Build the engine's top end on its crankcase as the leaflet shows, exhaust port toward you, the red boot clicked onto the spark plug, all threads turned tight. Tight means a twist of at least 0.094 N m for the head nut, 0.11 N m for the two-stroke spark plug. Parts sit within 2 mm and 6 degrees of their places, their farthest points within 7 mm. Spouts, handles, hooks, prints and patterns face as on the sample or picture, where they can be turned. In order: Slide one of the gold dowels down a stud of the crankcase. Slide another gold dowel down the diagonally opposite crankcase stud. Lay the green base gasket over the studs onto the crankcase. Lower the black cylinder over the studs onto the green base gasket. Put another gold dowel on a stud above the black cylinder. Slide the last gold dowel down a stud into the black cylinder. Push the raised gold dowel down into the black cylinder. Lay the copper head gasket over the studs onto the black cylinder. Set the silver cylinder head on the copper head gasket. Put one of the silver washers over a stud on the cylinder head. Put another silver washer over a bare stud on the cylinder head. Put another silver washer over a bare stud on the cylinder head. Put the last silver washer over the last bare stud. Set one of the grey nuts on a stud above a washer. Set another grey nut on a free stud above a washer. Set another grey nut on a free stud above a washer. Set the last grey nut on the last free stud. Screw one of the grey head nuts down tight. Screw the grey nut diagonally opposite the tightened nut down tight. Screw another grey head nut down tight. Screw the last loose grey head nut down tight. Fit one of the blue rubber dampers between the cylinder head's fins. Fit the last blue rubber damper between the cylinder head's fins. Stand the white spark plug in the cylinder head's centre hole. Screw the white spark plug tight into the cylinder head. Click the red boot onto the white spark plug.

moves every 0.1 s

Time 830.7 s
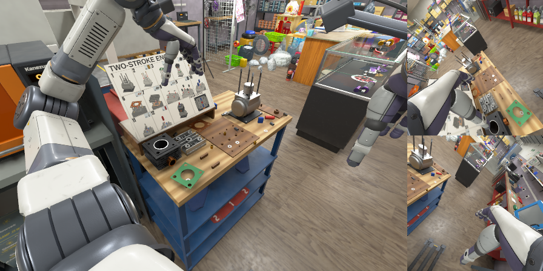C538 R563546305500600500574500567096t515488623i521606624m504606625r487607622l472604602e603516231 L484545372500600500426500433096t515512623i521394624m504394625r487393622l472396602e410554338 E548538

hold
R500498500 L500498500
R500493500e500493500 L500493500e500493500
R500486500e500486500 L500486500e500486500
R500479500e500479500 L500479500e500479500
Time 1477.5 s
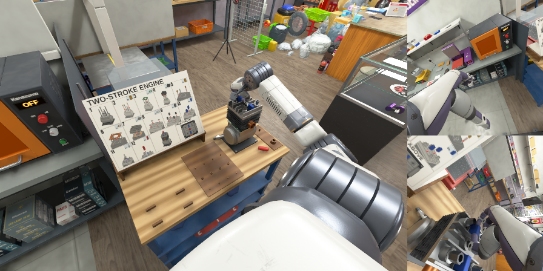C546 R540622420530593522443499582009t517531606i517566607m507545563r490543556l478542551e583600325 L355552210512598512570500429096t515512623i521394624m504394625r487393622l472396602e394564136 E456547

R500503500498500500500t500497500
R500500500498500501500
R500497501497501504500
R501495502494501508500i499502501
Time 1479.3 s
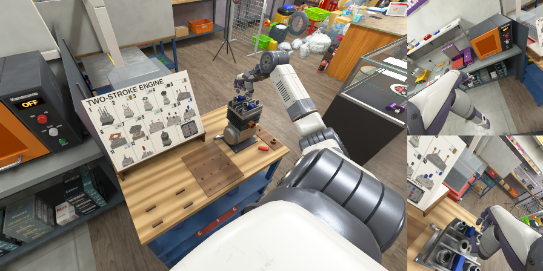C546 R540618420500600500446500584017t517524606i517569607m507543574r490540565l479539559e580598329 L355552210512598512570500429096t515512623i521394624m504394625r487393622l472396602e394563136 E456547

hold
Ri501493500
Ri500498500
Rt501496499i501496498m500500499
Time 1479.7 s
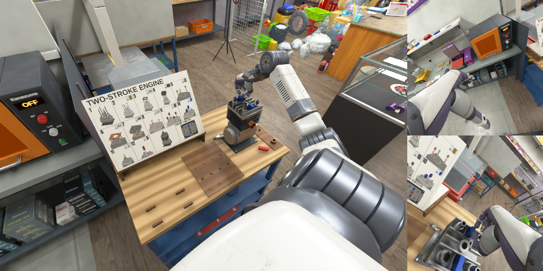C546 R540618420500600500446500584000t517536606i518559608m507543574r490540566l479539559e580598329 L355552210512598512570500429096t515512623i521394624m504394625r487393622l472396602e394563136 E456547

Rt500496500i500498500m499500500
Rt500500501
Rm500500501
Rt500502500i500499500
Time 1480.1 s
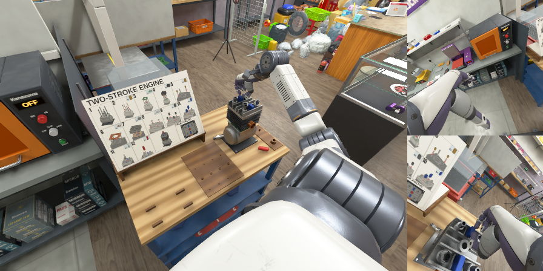C546 R540618420500600500446500584001t518535607i518558608m506543574r490540566l479539559e580598329 L355552210512598512570500429096t515512623i521394624m504394625r487393622l472396602e394563136 E456547

Rt501507495i502492496m500500498r500500499l500500499
R500501500t500502499i500499500m500501500r500500501l500500501
R500503501t500505498i500496498m500500499r500500499l501500500
Rt500498502i499504502m500500501r500500501l501500501
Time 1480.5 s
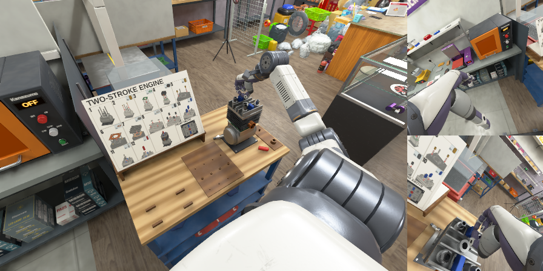C546 R540618420500600500446500584000t518538605i519554606m506544573r490540566l479539559e580598329 L355552210512598512570500429096t515512623i521394624m504394625r487393622l472396602e394563136 E456547

Rt500498502m500500501
R500500500500501500500
hold
hold
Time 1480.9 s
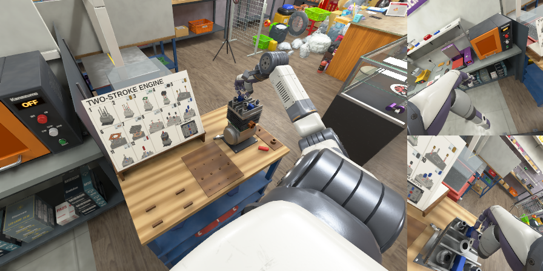C546 R540619420500600500446500584000t518537607i519557608m506544574r491540566l479539560e580598329 L355552210512598512570500429096t515512623i521394624m504394625r487393622l472396602e394563136 E456547

R500503500
R500507500
R500510500
R500512499
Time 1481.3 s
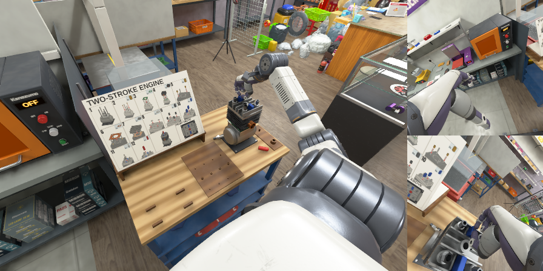C546 R540619420500600501446499584000t518537606i519557607m506544574r491540566l479539560e580599329 L355552210512598512570500429096t515512623i521394624m504394625r487393622l472396602e394564136 E456547

R500515500
R500516500
R500516500t500501500i500499500
Rt500505499i500496499m500500497r500500497l500500498
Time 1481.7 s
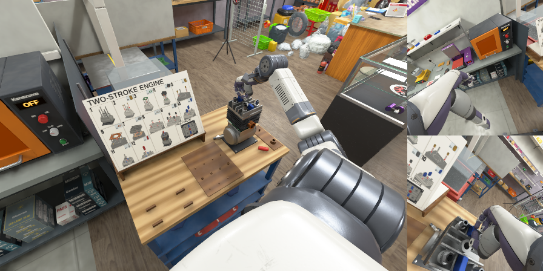C546 R540621421500600502447498585000t518537605i519557606m506544574r491540566l479539560e580600329 L355553210512598513570500429096t515512623i521394624m504394625r487393622l472396602e394564137 E456547

Rt501509496i501492497
Rt502512494i502489495m500500497r500500497l500500497
Rt502509496i502491497m500500497r500500497
R501509498t501505498i501494499m500500498
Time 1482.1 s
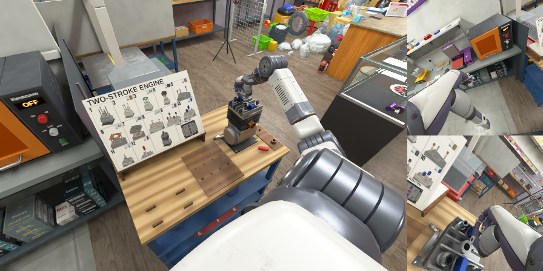C546 R540621421499600502447498585000t518543603i521554604m506544570r491540562l479540557e580600328 L355552210512598512570500429096t515512623i521394624m504394625r487393622l472396602e394564136 E456547

R501504498t500498501i499500501m500500501r499500501l500500501
R501497498t499489504i498507503m500500504r499500503l500500502
R501488499t500486504i498510504m500500505r500501503l500499502
R501482500i498511504m500500502r500500502l500500502
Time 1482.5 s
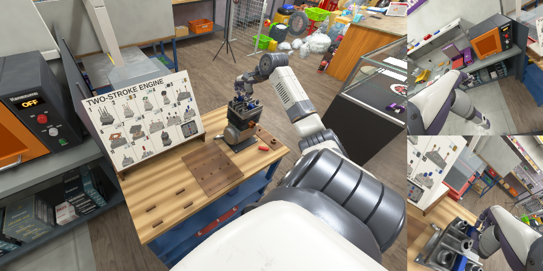C547 R540619420500600500446500584006t518532606i518562607m506544574r490540564l479539558e580599328 L355552210512598512570500429096t515512623i521394624m504394625r487393622l472396602e394563136 E456547

R500483500500499500500t500494501i499505502m500500501r500500502
R500490499t500498500i500501500l500500501
R500495500
hold
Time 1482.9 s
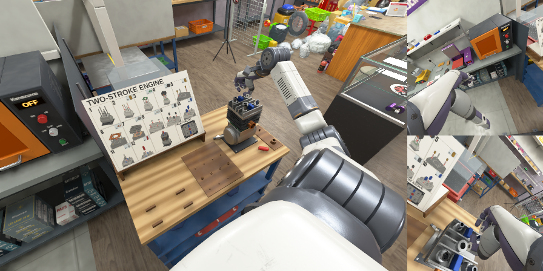C546 R540615420500600500446500584010t518529607i518565608m507544574r490540566l478539560e581597330 L355552210512598512570500429096t515512623i521394624m504394625r487393622l472396602e394563136 E456547

R500500501
hold
hold
hold
R498496500i499501500
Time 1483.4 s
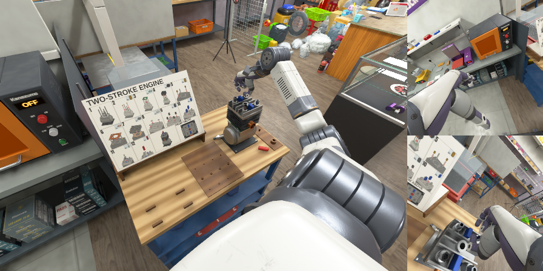C546 R540615420500600500446500584010t518529607i518565608m507544574r490540566l478539560e580597330 L355552210512598512570500429096t515512623i521394624m504394625r487393622l472396602e394563136 E456547

R496492499500501499500
R486490497500502497500
R476493495500503495500
R463500493500503493500
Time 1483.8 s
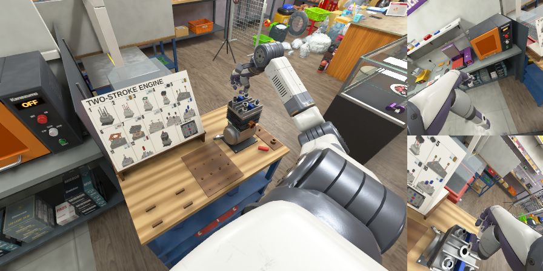C546 R534612419505600500448502585011t518529607i517566608m507544574r490540566l478539560e579595331 L355552210512598512570500429096t515512623i521394624m504394625r487393622l472396602e393563136 E456547

R456508493501504491500
R456522494501505490500
R460535496501505490500
R466546497501505491500
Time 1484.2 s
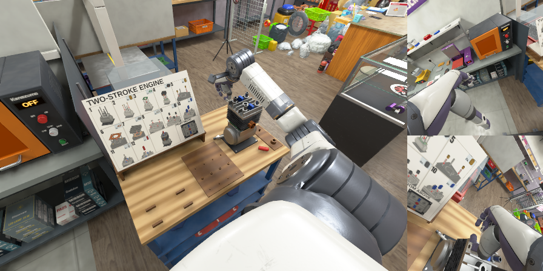C546 R520619417516599500453507588011t518529607i517566608m507544574r490540566l478539560e573597335 L355552210512598512570500429096t515512623i521394624m504394625r487393622l472396602e394563136 E456547

R471551497501505491500
R480555494501505491500
R489555492501505492500
R500554490501505494500
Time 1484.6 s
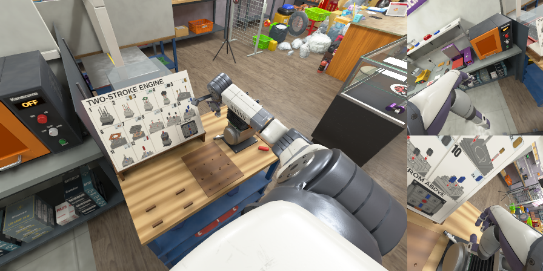C547 R512642414528596500461512591011t518529607i517566608m507544574r490540566l478539560e565604333 L355552210512598512570500429096t515512623i521394624m504394625r487393622l472396602e394563136 E456547

R507547491501504496500
R508540494
R504535497500501499500
R501531499
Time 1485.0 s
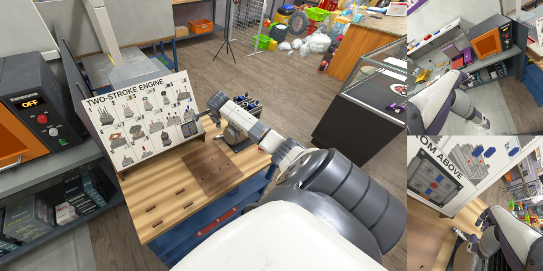C546 R514657412531595499465512593011t518529607i517566608m507544574r490540566l478539560e564609329 L355552210512598512570500429096t515512623i521394624m504394625r487393622l472396602e393564136 E456547

R500529500
R500528500
R501528500
R500527500
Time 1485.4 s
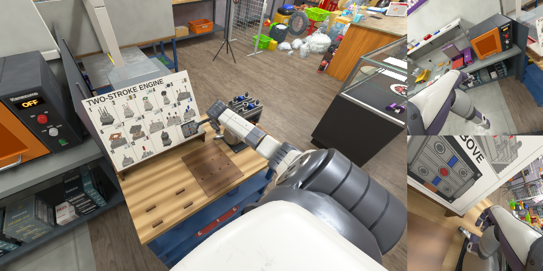C546 R514667412531595499465512593011t518529607i517566608m507544574r490540566l478539560e562612327 L355552210512598512570500429096t515512623i521394624m504394625r487393622l472396602e394563136 E456547

R500526499
R500520500
R500514500
hold
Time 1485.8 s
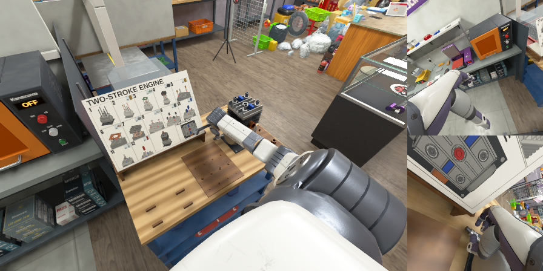C547 R514675412531595499465512593011t518529607i517566608m507544574r490540566l478539560e559614326 L355552210512598512570500429096t515512623i521394624m504394625r487393622l472396602e394563136 E456547

hold
hold
R500500500
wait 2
R500504500
R500508499501501500500
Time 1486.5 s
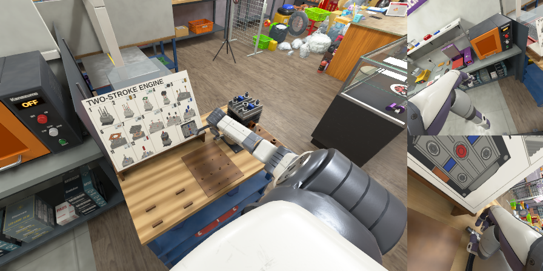C546 R514676412531595499465512593011t518529607i517566608m507544574r490540566l478539560e559614326 L355552210512598512570500429096t515512623i521394624m504394625r487393622l472396602e394563136 E456547

R500512499
R500513499501502500500
R499512499
R499508500
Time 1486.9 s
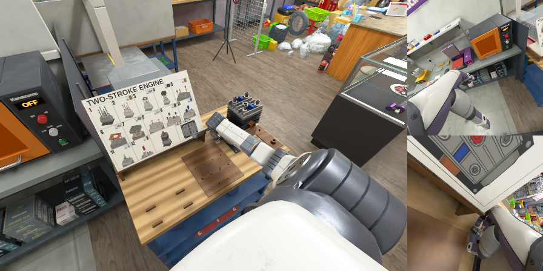C547 R514680412531595500466511594011t518529607i517566608m507544574r490540566l478539560e557616325 L355552210512598512570500429096t515512623i521394624m504394625r487393622l472396602e394563136 E456547

R500504501
hold
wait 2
Rt500505500i501495500
hold
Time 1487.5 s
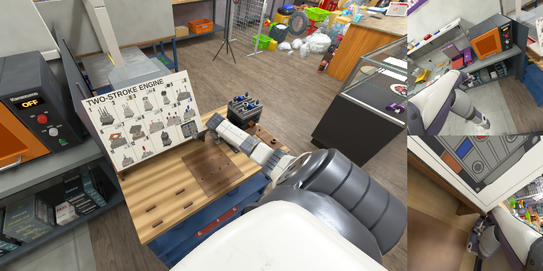C546 R514681412531595500466511594009t518530607i517565608m507544574r490540566l478539560e557616325 L355552210512598512570500429096t515512623i521394624m504394625r487393622l472396602e394563136 E456547

Ri501495500
Ri500495500
Ri500495500
Rt500497499i500499499
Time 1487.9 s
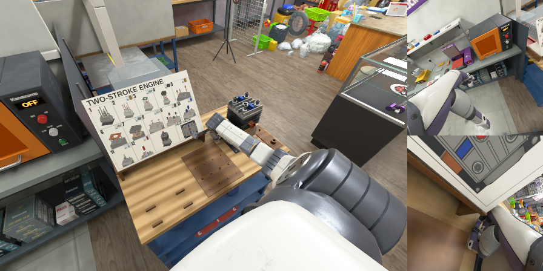C546 R514681412531595500466511594003t518534607i518559608m507544574r490540566l478539560e557616325 L355552210512598512570500429096t515512623i521394624m504394625r487393622l472396602e394563136 E456547

Rt500503497i501496497m500500499r500500499l501500499
Rt501509495i502492495m500500497r500500497l501500497
Rt501514494i502487493
Rm500500497r500500497l501500497
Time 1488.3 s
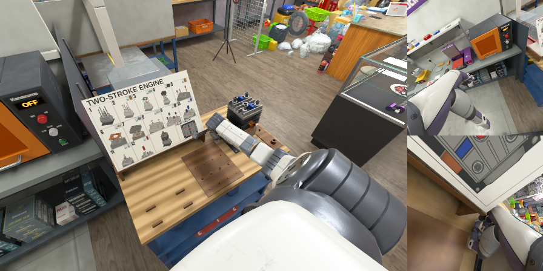C546 R514681412531595500466511594001t518535605i522557607m507544572r490540564l479539557e557616325 L355552210512598512570500429096t515512623i521394624m504394625r487393622l472396602e394563136 E456547

Ri500487493m500500497r500500497l501500497
Rt502513493i495490494m500500497
Rt504512494i497489493m500500497r500500497l500500498
Ri501487492m500500497l500500498
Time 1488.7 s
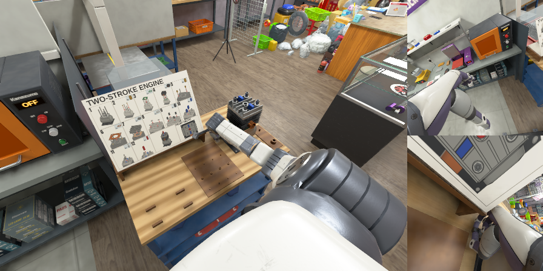C547 R514681412531595500467511594000t516536605i520556608m507544568r490540561l479539555e557616325 L355552210512598512570500429096t515512623i521394624m504394625r487393622l472396602e394564136 E456547

Rm500500497r500501497l500500498
hold
R500497500m500500497l500501499
R500494500500499500500m500501498r500501499l500501499
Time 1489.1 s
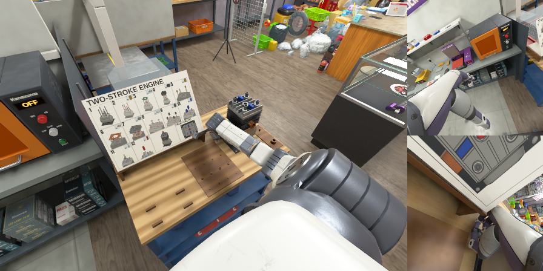C546 R514681412531595500466511594000t518535606i519556608m507544564r490541558l479539552e557616325 L355552210512598512570500429096t515512623i521394624m504394625r487393622l472396602e394564136 E456547

R500490500500495500500
R499489499500491500500
R499487499500487500500r499501499l500501499
R499487499500486500500
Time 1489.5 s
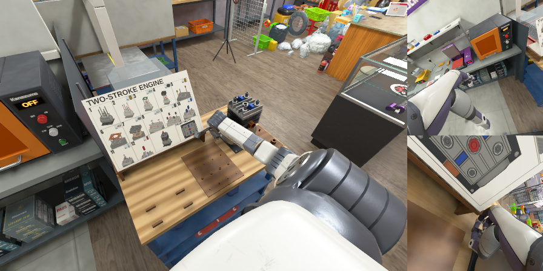C546 R514677412531595503457511590000t518535606i519556608m507545563r490542557l478540552e561614325 L355552210512598512570500429096t515512623i521394624m504394625r487393622l472396602e394563136 E456547

R500489500500488500500
R499493500500492500500
R499497500500496500500
R499498500500498500500
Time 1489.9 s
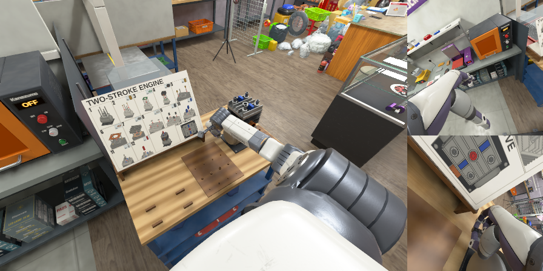C547 R514673412531595507447511584000t518535606i519556608m507545563r490542556l478541551e564612326 L355552210512598512570500429096t515512623i521394624m504394625r487393622l472396602e394564136 E456547

hold
hold
hold
R500494500500499500500
R500487500500498500500
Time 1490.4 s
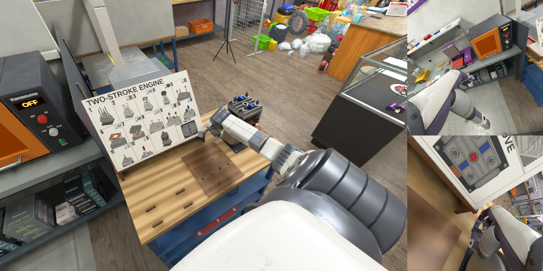C547 R513673412531595507446511583000t518535606i519556608m507545563r490542556l478541551e565612326 L355552210512598512570500429096t515512623i521394624m504394625r487393622l472396602e394564136 E456547

R499477500500497500500
R498469499500496500500
R496464499
R495463498
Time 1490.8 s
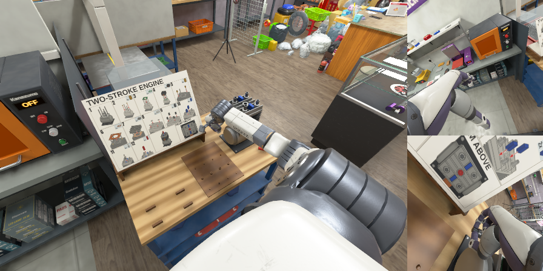C547 R513662412530595509442511581000t518535606i519556608m507545563r490542556l478541551e568608328 L355552210512598512570500429096t515512623i521394624m504394625r487393622l472396602e394564136 E456547

R494465497
R494467495499500500500
R493474486t503512494i502487491r500501499l500501500
R492480476
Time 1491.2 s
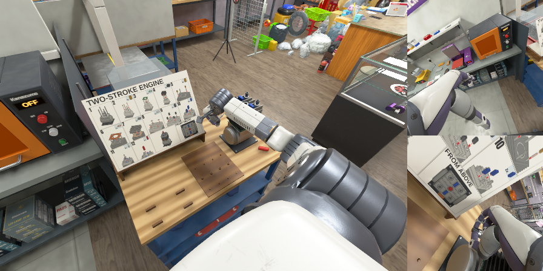C547 R510650409530595508442511581000t518535606i519556608m507545563r490542556l478541551e570605330 L355552210512598512570500429096t515512623i521394624m504394625r487393622l472396602e394563136 E456547

R491488468
R491492466
R491504467
R492515470
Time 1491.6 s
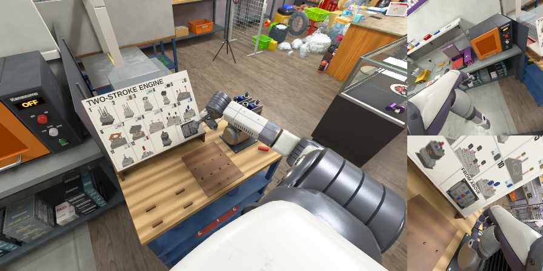C546 R507647397530595508442511581000t518535606i519556608m507545563r490543556l478542551e574606326 L355552210512598512570500429096t515512623i521394624m504394625r487393622l472396602e394564136 E456547

R492524473
R492526475
R493527478499499501500
R493528481498498503500e503508488
